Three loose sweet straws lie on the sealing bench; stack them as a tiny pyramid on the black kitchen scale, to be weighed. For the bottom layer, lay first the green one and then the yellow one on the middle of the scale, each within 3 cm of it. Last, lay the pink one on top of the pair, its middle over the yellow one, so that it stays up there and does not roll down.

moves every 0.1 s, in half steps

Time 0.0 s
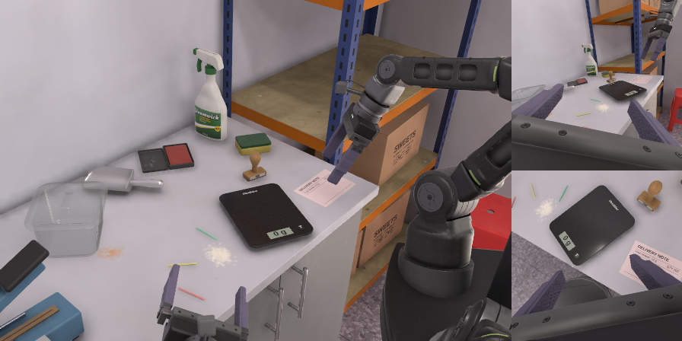C534 R550678524457590496500505600110e641602471 L486671424501507600593537497110e561637334

R501500501500500500468 L501498501
R494502500500498500500
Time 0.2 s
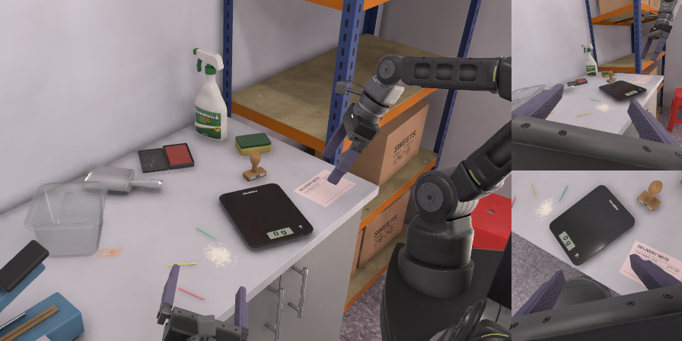C534 R550678524457590496500505600110e641602471 L486671424501507600593537497110e561637334

R484504496500494503500
R466510492500488506500
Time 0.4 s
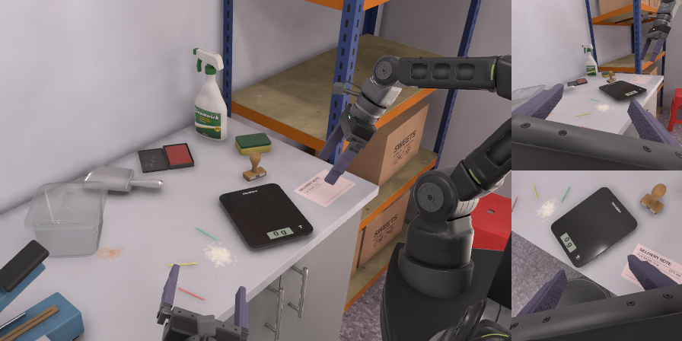C534 R547678524456590495497505600098e640602473 L486671424501507600593537497110e561637334

R446518486500480508500
R431520482500474511500
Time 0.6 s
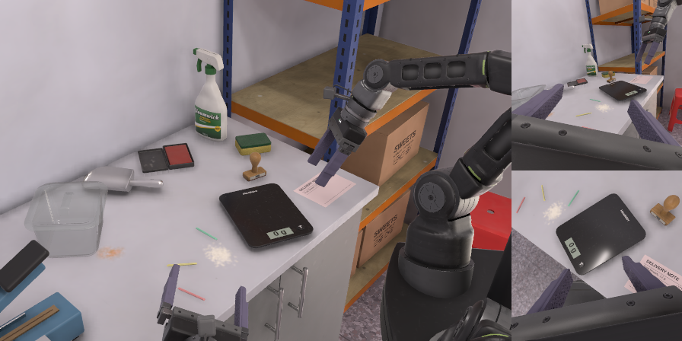C534 R540681522454588491488504599080e639599479 L486671424501507600593537497110e561637334

R419522479500470514500
R415520478499468516500
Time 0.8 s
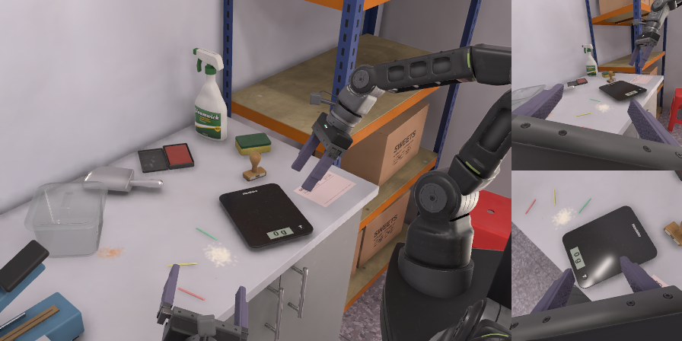C534 R531683519451586485476504597078e635597488 L486671424501507600593536497110e561637334

R415520478497468514500
R415520481497468514500
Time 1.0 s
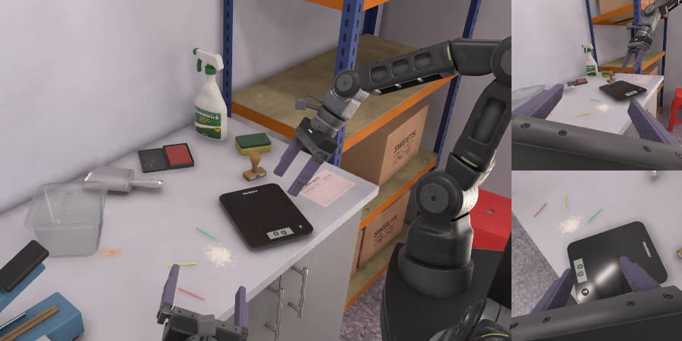C534 R522686517450583478464503593078e629595498 L486671424501507600593536497110e561637334

R415520481497468514500
R416522479496468513500
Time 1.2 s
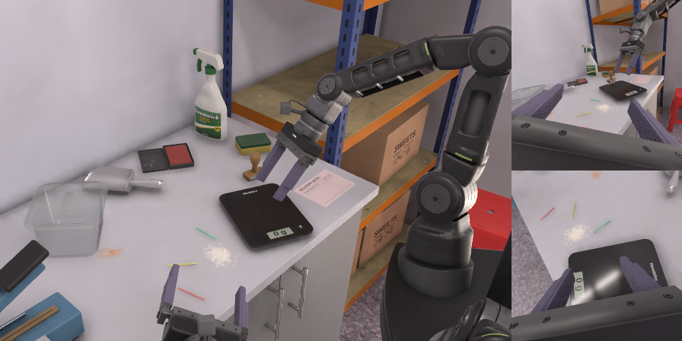C534 R512688514449581470453503588078e621595508 L486671424501507600593536497110e561637334

R416522479494468514500
R416524479494468514500
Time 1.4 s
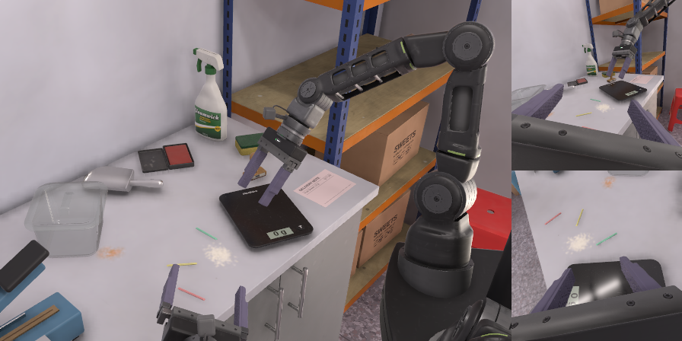C534 R503691512450578462442502582078e611596516 L486671424500507600593536497110e561637334

R416528479494468514500
R419534479493470513500
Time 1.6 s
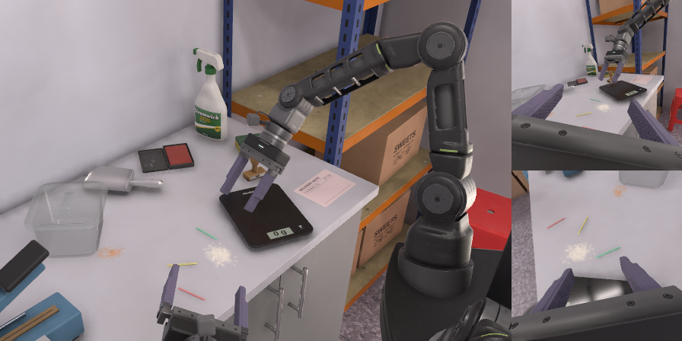C534 R494694510452575454432501574078e600599523 L486671424500507600593536497110e561637334

R424540481492472511500
R438542483493476510500
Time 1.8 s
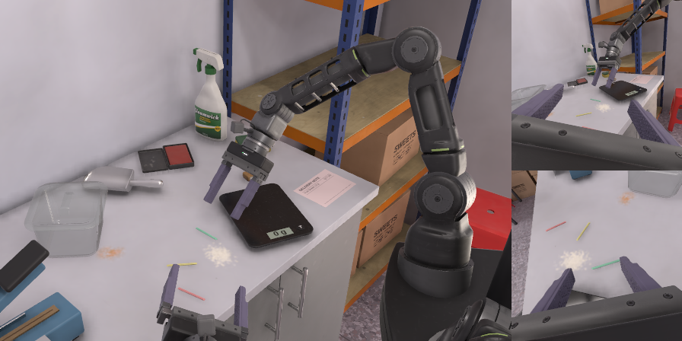C534 R485699507454571447425501566078e590604528 L486671424500507600593536497110e562637334

R456544487496484507500
R476536490499492504500
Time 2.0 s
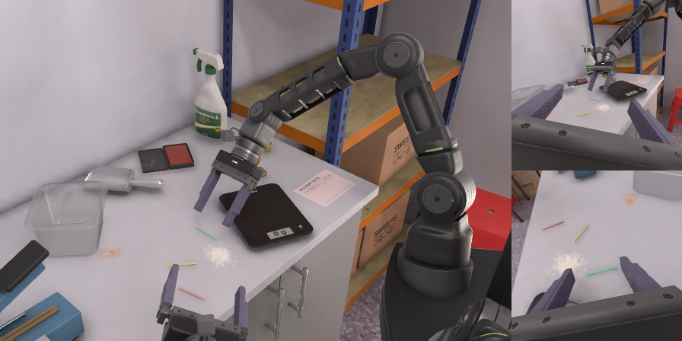C534 R481704506456570444422501562078e582609532 L486671424501507600593536497110e562636334

R491524494500496503500
R499512499
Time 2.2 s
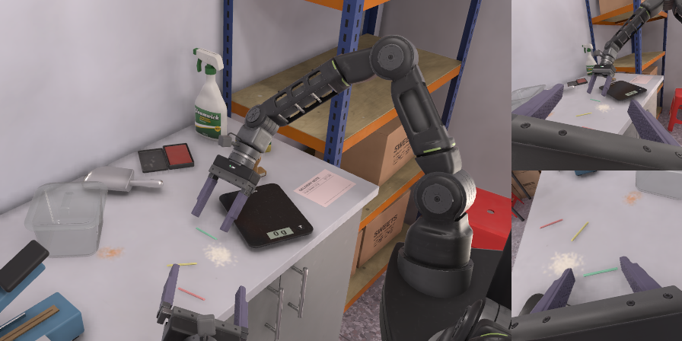C534 R480706505456570443421500561078e580611533 L486671424501507600593536497110e562636334

hold
hold
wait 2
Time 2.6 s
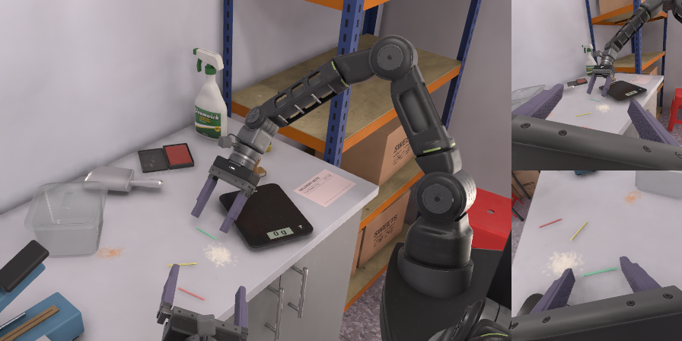C534 R480707506456570443421500561078e580611533 L486671424501507600593536497110e562637334

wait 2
R504498501
hold
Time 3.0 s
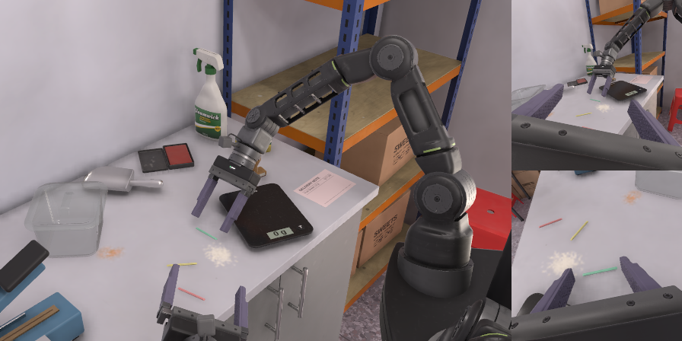C534 R481707506456570443421500561078e580611533 L486671424501507600593536497110e562637334

hold
hold
R497506497
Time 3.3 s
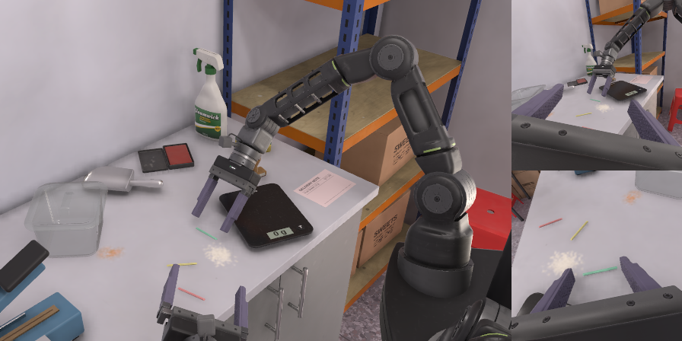C534 R481707506456570443421500561078e580611533 L486671424501507600593536497110e562637334

R494514494499500501496
R491520492
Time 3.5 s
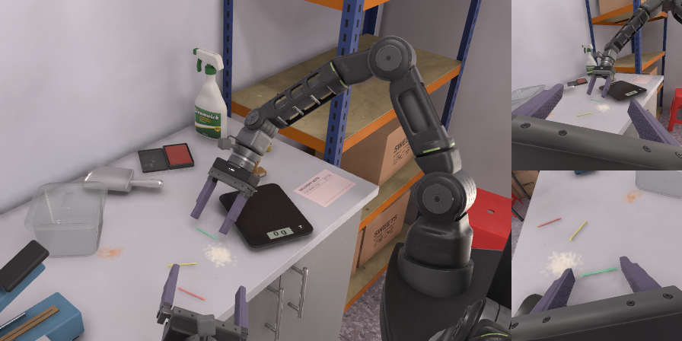C534 R480708505456569443421500561078e579612534 L486671424501507600593536497110e562637334

R491520489500500500500
R494512492
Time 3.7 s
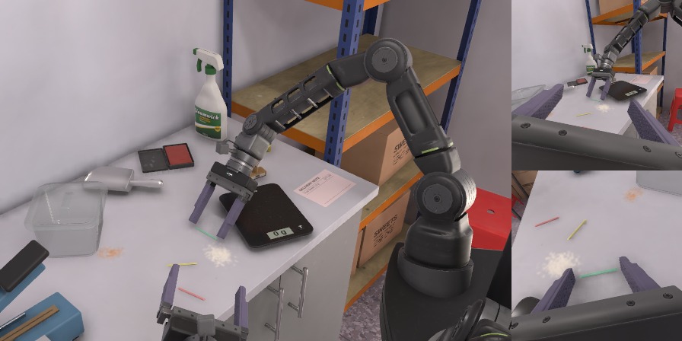C534 R478711504456569443421500561074e577614534 L486671424501507600593536497110e562637334

R499506496
R500502497
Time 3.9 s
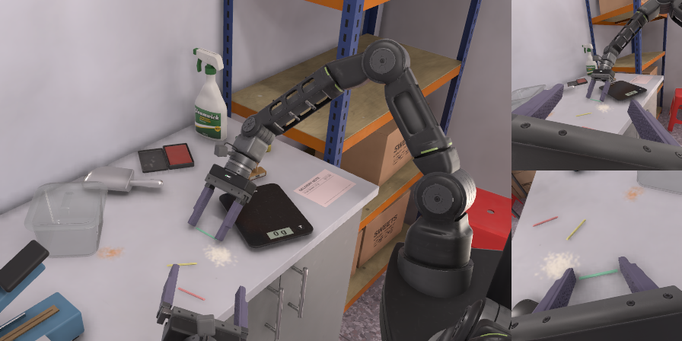C534 R478712504456569443421500561074e576614534 L486671424501507600593536497110e562637334

hold
hold
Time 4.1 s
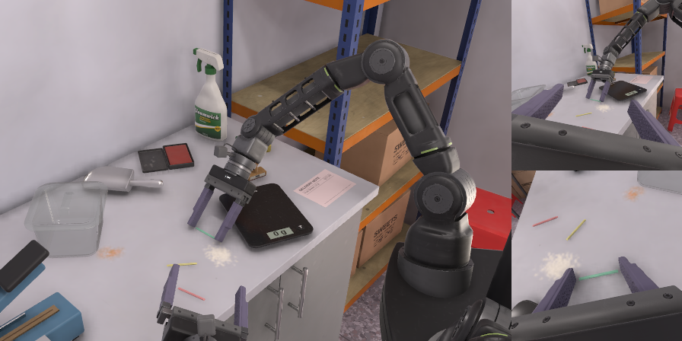C534 R478712503456569443421500561074e576614534 L486671424501507600593536497110e562637334

hold
R503498500500500500497
R503500500500500500496
hold
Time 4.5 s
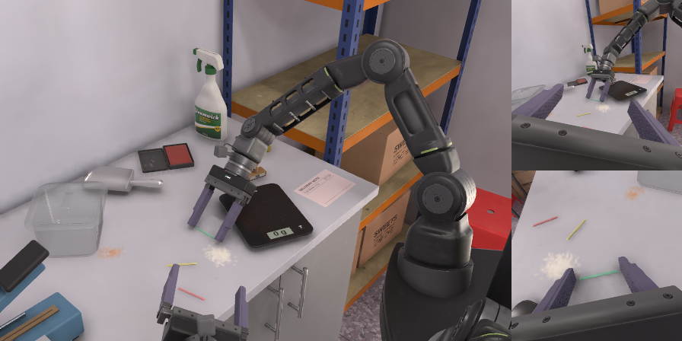C534 R478712503456569443421500561072e576614534 L486671424501507600593536497110e562637334

hold
R501498501500500500497
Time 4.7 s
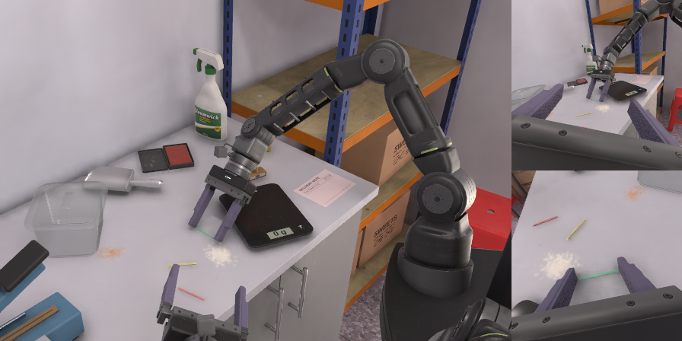C534 R478712503456569443421500561070e576614534 L486671424501507600593536497110e562637334

hold
R503498500500500500497
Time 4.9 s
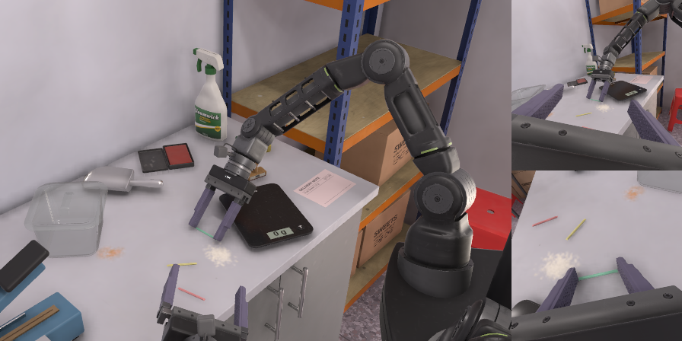C534 R478712503456569443421500561067e576614534 L486671424501507600593536497110e562637334

hold
hold
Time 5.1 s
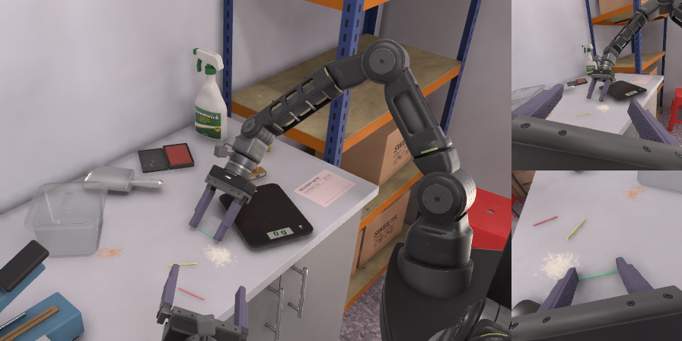C534 R478712503456570443421500561065e576614534 L486671424501507600593536497110e562637334

hold
hold
R500498500500500500496
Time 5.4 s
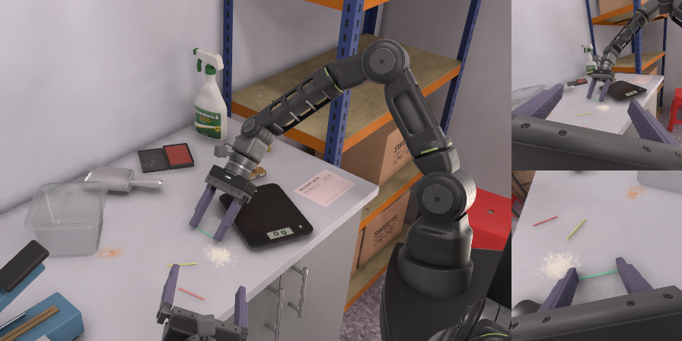C534 R478712503456570443421500561065e576614534 L486671424501507600593536497110e562637334

R500500500500500500509
R503500500
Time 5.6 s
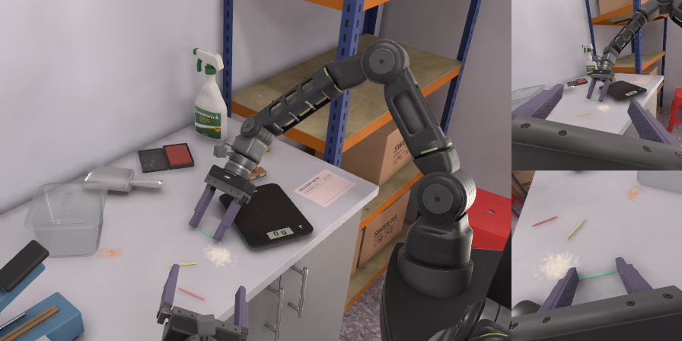C534 R478712503456570443421500561064e576614534 L486671424501507600593536497110e562637334

hold
R503498500500500500497
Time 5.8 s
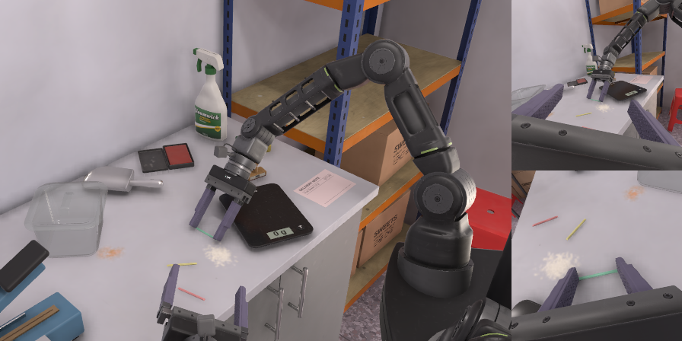C534 R478712503456569443421500561064e576614534 L486671424501507600593536497110e562637334

R501498501500500500509
hold
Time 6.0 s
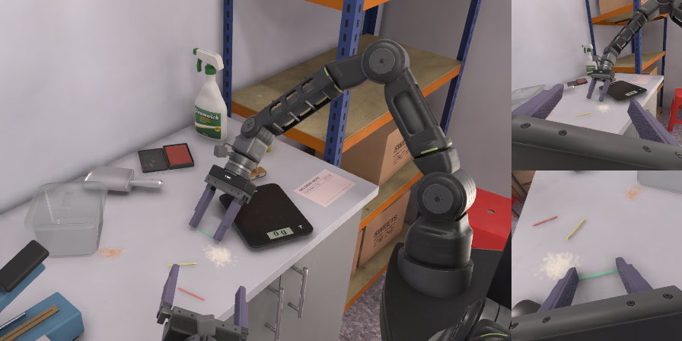C534 R478712503456570443421500561065e576614534 L486671424501507600593536497110e562637334

hold
hold
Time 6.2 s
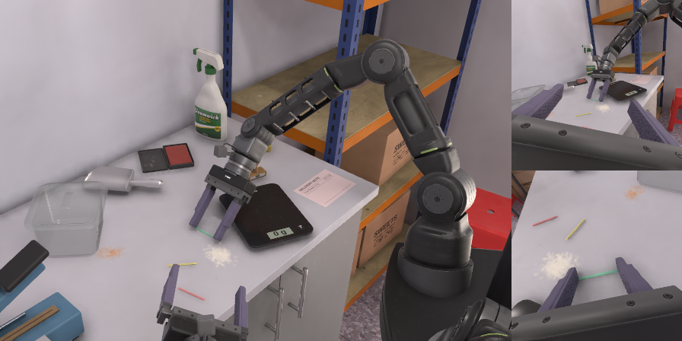C534 R478712503456570443421500561064e576614534 L486671424501507600593536497110e562637334

R503486500
R507472501
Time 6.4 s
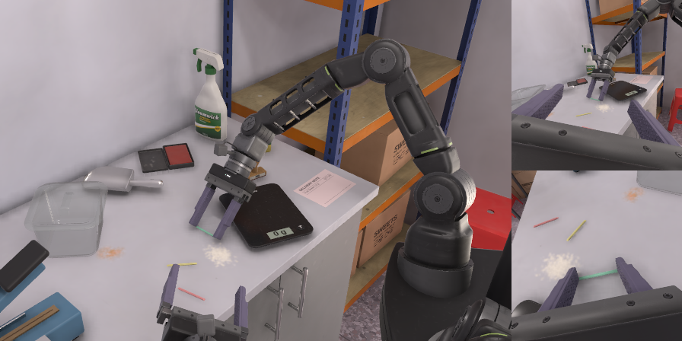C534 R478710504456570443421500561064e576614534 L486671424501507600593536497110e562637334

R524454510500502500500
R542442517500504500500
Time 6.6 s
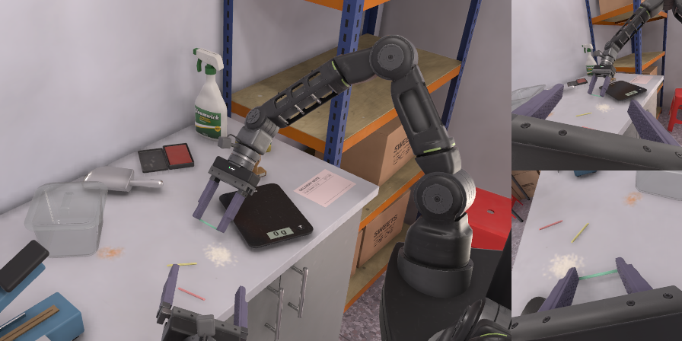C534 R481704505455570444422500563064e580611533 L486671424501507600593536497110e562637334

R565444528500504500500
R581458535500506500500
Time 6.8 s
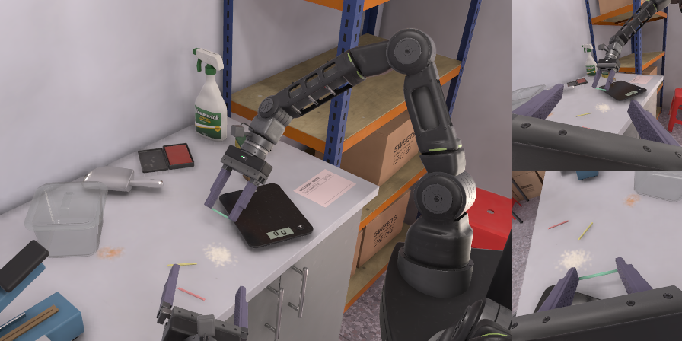C534 R489699508454570445423499564064e587606530 L486671424501507600593536497110e562637334

R591474539499508499500
R595488541499508499500
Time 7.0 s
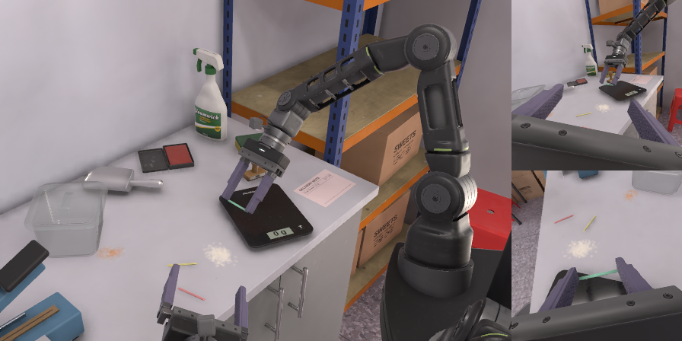C534 R499697513452570447426500567064e596602527 L486671424501507600593536497110e561637334

R594502539500506500500
R588512536500506500500
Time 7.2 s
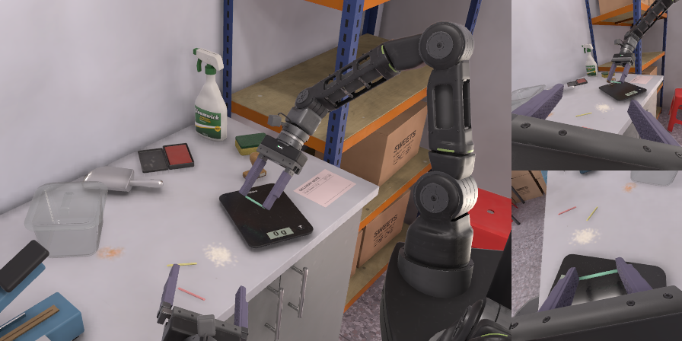C534 R509697517450569448428499569064e603600524 L486671424501507600593536497110e561637334

R572522529499506499500
R555528521
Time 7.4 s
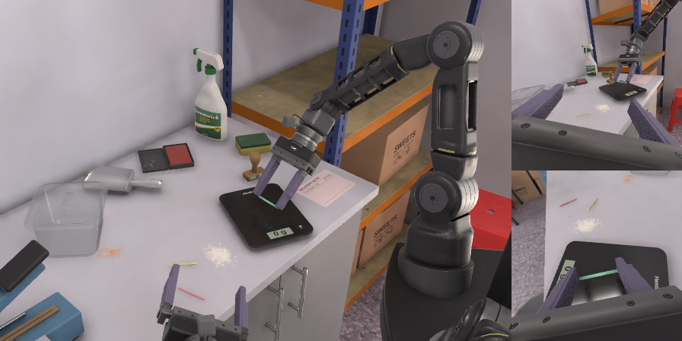C534 R516700519449569449429500570064e606598522 L486671424501507600593536497110e561637334

R533526510
R514522503500502500500
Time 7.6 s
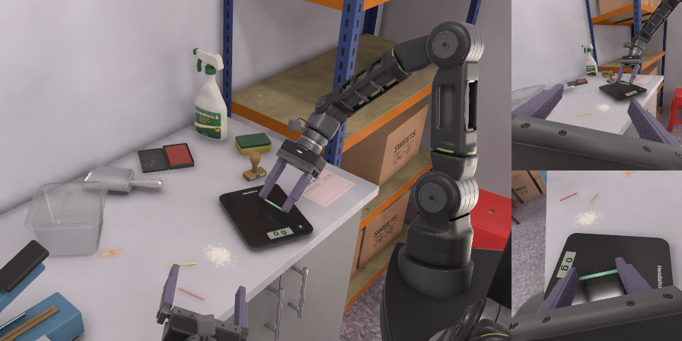C534 R518703520449569449429500571064e606599522 L486671424501507600593536497110e561637334

R504512499
hold
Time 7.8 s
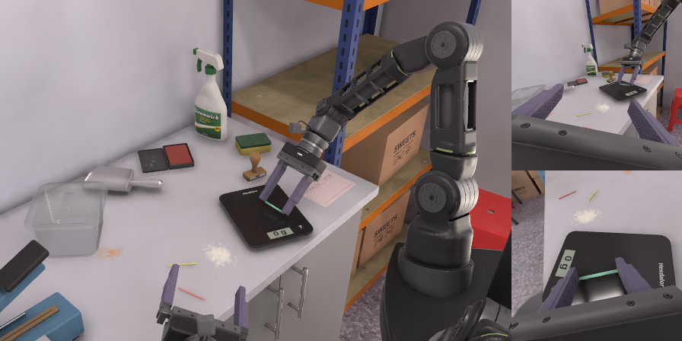C534 R519704520449569449430500571064e606599522 L486671424501507600593536497110e561637334

hold
R497504497
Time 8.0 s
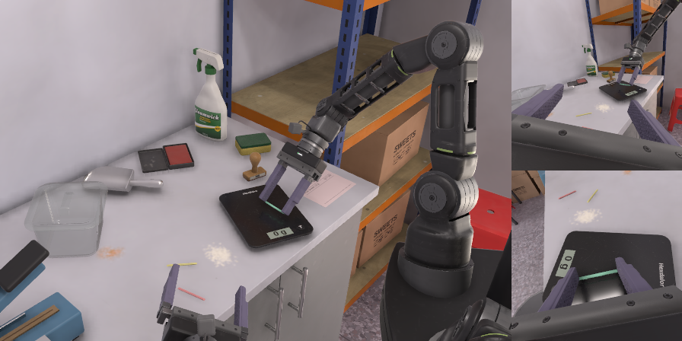C534 R519704520449569449430500571064e606599522 L486671424501507600593536497110e561637334

R494510494
R494514492
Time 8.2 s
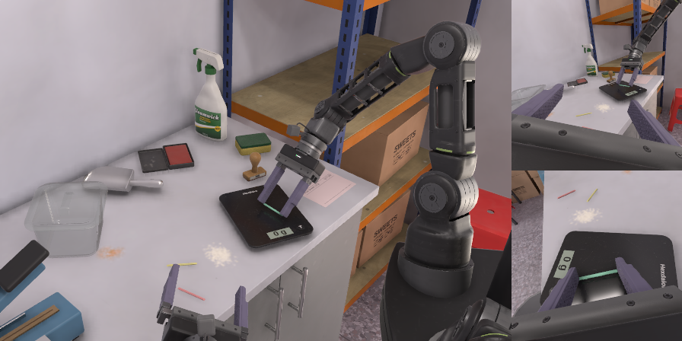C534 R518705519449569449430500571064e605599523 L486671424501507600593536497110e561637334

R494512492500498500500
R497508494
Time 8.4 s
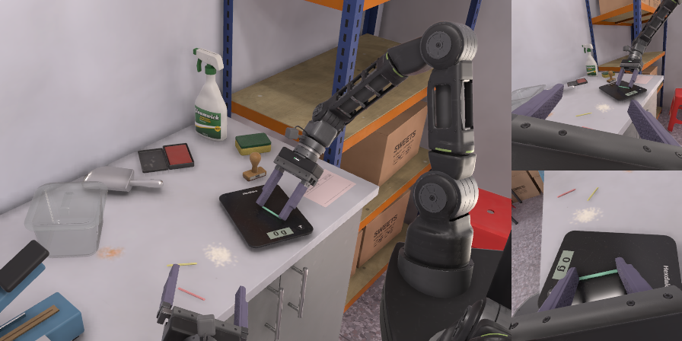C534 R517707518449569449429500570064e604600524 L486671424501507600593536497110e561637334

R500506497500500500514
hold
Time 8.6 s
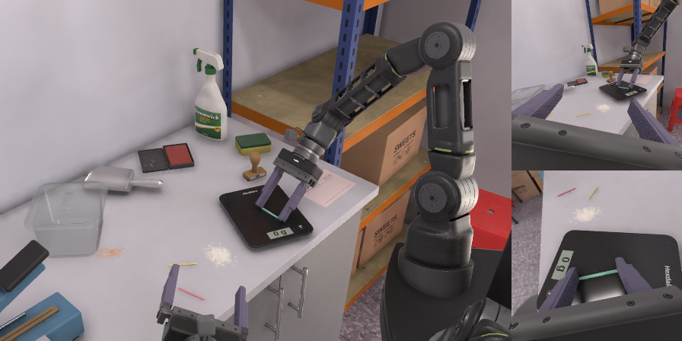C534 R517707518449569449429500571064e603600525 L486671424501507600593536497110e561637334

R500500500
hold
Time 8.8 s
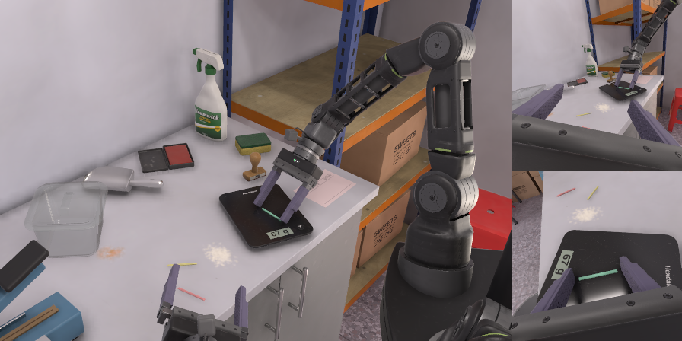C534 R517707518449569449429500571078e603600525 L486671424501507600593536497110e561637334

hold
hold
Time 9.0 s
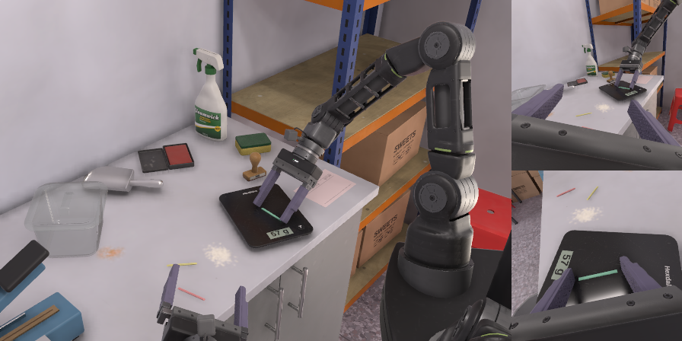C534 R516707518449569449429500571078e603600525 L486671424501507600593536497110e561637334

hold
hold
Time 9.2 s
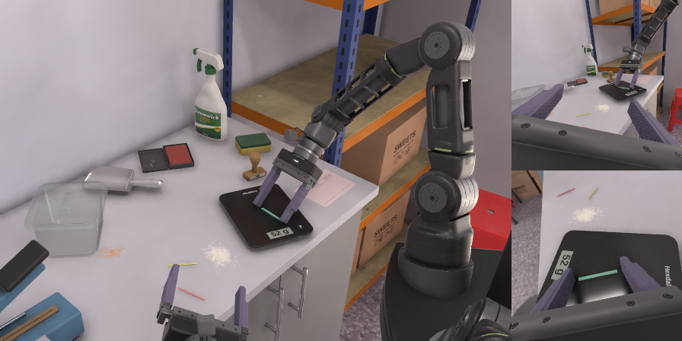C534 R516707518449569449429500571078e603600525 L486671424501507600593536497110e561637334

R500488497501498499500
R494476494504494496500
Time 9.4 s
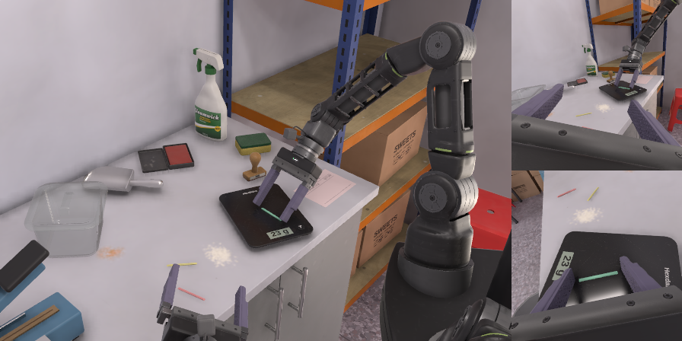C534 R516706518450570449428500570078e604600524 L486671424501507600593536497110e561637334

R482472485508488494500
R467472473513480490500
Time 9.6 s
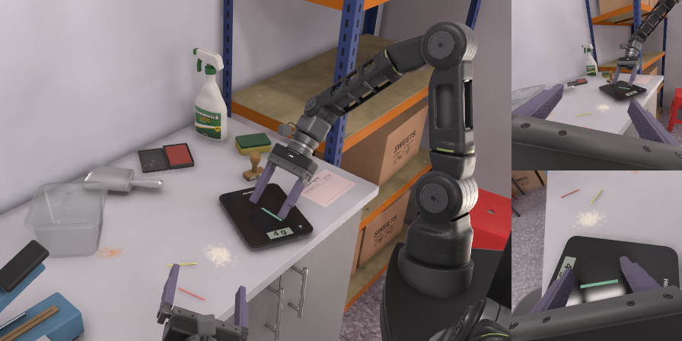C534 R513703516455573449425500566078e604599523 L486671424501507600593537497110e561637334

R456478465516474487500
R452486461518474487500
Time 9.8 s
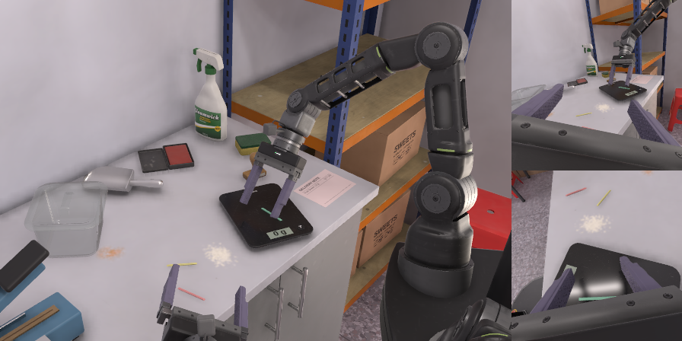C534 R509701513462577449420500560078e600600524 L486671424501507600593536497110e561637334

R452490458520474489500
R452492458518472490500
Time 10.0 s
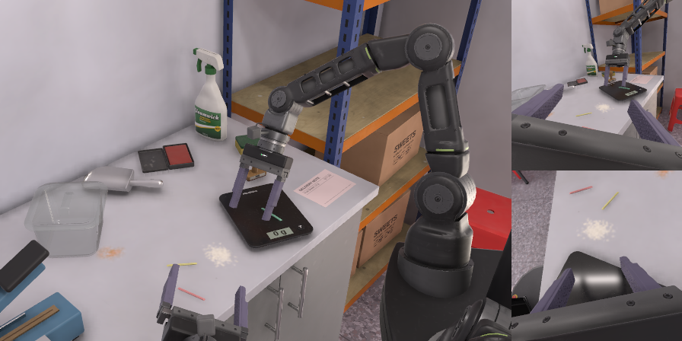C534 R502700507474584452413500549078e595601525 L486671424501507600593536497110e561637334

R450496456518472490500
R450498456520472491500
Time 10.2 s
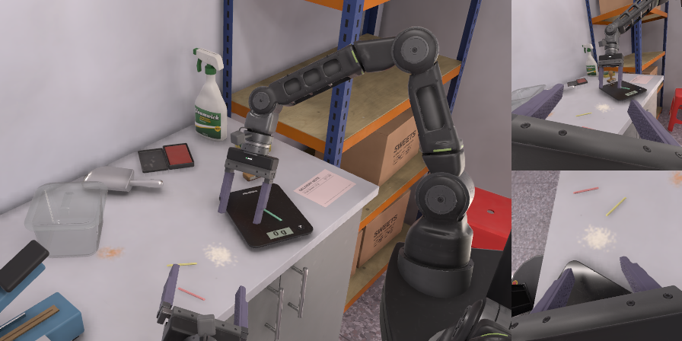C534 R497700502482588456408501539078e588604526 L486671424501507600593536497110e562637334

R452500458521472493500e431528499
R450502456523474494500
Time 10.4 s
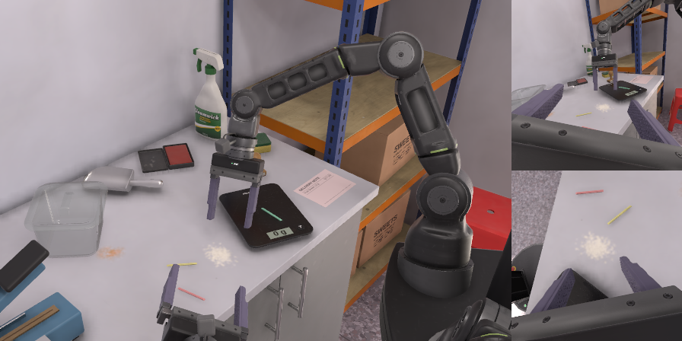C534 R491700497489592462404501529078e580607526 L486671424501507600593536497110e562637334

R450504456523474497500
R452506455523472497500
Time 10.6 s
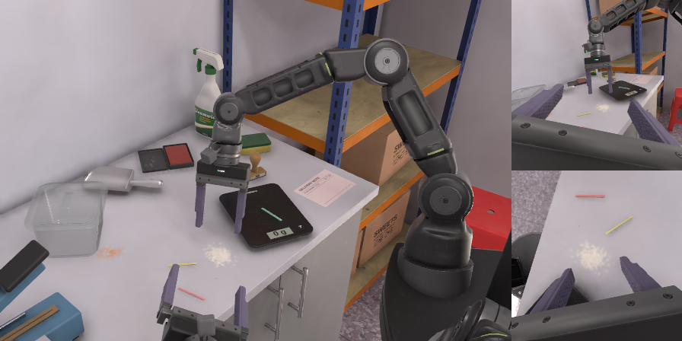C534 R485700492494595469402500518078e572610524 L486671424501507600593536497110e562637334

R453510456523472497500
R450512456521472498500
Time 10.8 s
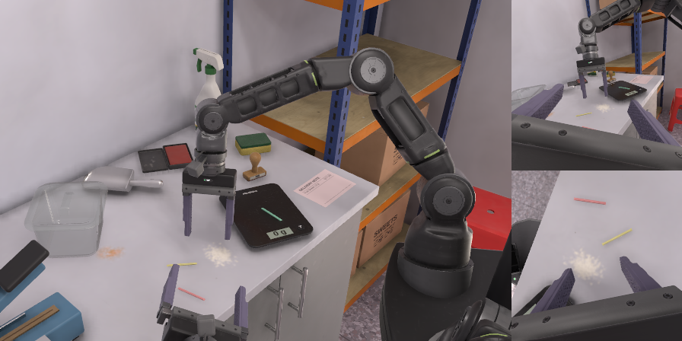C534 R480702487499597477400501508078e563614520 L486671424501507600593536497110e562637334

R452514455523474500500
R456518456521474501500
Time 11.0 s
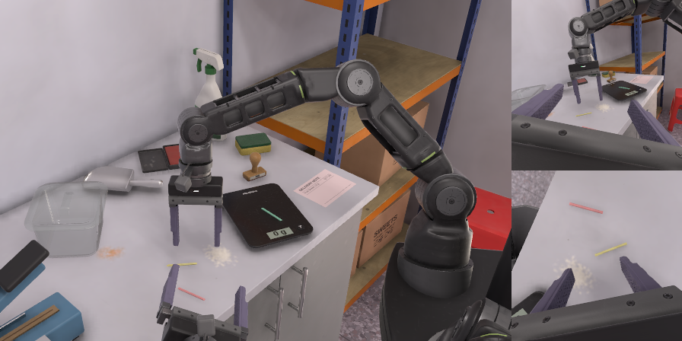C534 R474704482501599485400501498078e556618514 L486671424501507600593536497110e562637334

R463520461517478503500
R470522468514484503500
